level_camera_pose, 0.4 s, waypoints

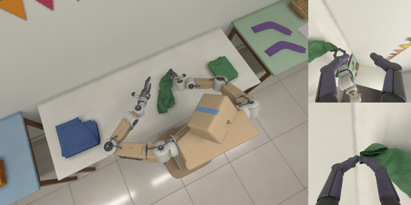R 101 1342 730, -27 58 77, 19 82 -54, 0, tips 0 -7 147, 0 8 148. L -56 1126 538, 26 22 94, -4 -97 24, 52, tips 0 35 146, 0 -34 146. Base. Camera 1512, -2 94 33, 100 2 0
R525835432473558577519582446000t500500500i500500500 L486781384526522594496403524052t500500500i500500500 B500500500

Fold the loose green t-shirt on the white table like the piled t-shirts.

R525836432472556578519583447000t500528483i500462475 L488792381515539591482411541019t500481496i500525494
